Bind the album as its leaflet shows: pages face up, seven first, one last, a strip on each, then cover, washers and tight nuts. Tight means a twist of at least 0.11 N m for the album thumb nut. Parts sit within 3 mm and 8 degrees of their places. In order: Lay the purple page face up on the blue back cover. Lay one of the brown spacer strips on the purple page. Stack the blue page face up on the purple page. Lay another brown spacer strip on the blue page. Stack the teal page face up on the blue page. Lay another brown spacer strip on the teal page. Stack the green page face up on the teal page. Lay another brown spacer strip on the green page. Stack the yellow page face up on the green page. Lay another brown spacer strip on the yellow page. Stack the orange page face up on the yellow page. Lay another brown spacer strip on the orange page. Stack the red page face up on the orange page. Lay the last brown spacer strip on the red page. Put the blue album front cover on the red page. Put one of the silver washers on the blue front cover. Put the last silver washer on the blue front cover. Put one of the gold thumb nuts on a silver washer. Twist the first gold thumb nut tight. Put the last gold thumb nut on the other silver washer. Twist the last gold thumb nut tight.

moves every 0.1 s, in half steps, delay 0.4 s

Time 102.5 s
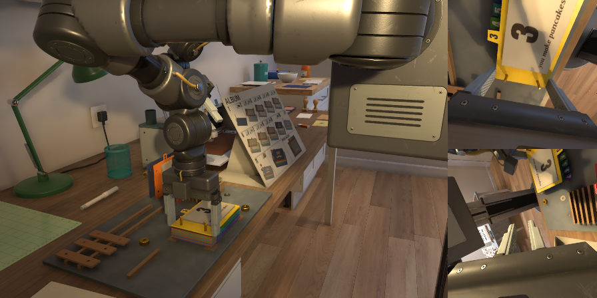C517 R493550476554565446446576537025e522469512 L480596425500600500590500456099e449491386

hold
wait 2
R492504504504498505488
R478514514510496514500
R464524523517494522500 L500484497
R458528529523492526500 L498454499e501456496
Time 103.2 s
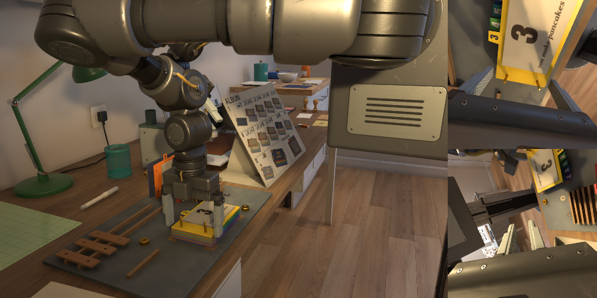C517 R493550476554565446446576537025e522469512 L480596425500600500590500456110e449492386

R454530531524492529500 L482440502
R453530533525492530500 L450450501
R451530534525492530500e492506484 L422472503
R447530534525492530500e493512490 L404490504
R447530534524492529500e493514493 L400502503
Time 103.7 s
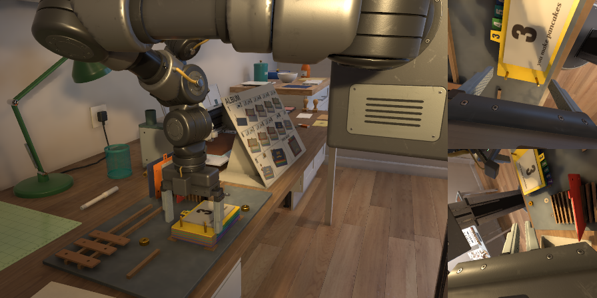C517 R486555481546577456435564542013e521467508 L480592425500600500590500456110e449488386

R449530535524492529500e493516495 L397504503
R451526534525492530500e494518501 L400512503
R451526534525492530500e497522508 L404526504
R454524531522492528500e497524510 L414536503
R463520525517494522500e497522508 L430544502
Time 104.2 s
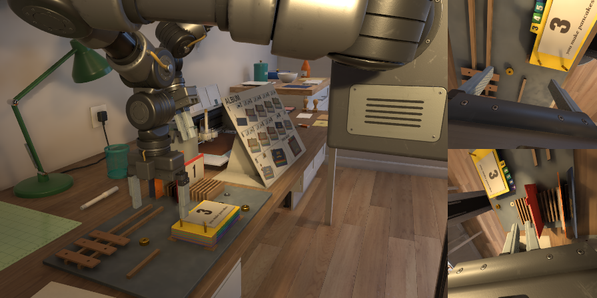C517 R473563489526594477419534547013e519468504 L460585426501600500590499456110e447481377

R477512515512496514500e498514503 L453536501
R491504506 L481518499
hold
hold
L502500501
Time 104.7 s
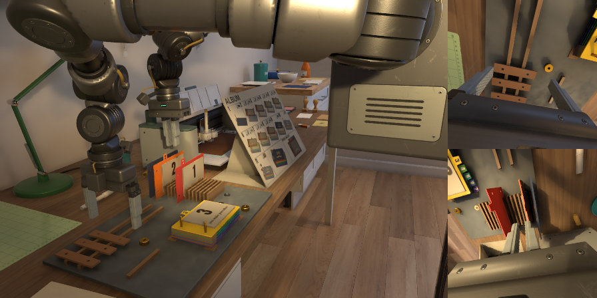C517 R461569497503600497411504545013e518474505 L436592426501600500590499456110e447487377

hold
R500504500 L500504500
R500518500 L500516500
R500534500e495540507 L502530501
R500544500e496550509 L502530501e501534498
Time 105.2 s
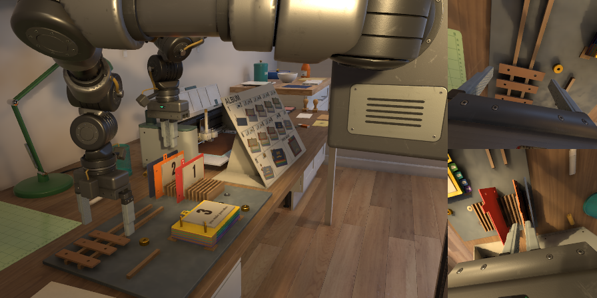C517 R460570498500600500410500544013e518475505 L434594426500600500590500456110e447489378

R502548501e495546507 L500520500e499528492
R500542500e496536499 L498510499
R501532498e496528495 L501504498
R502518501
hold
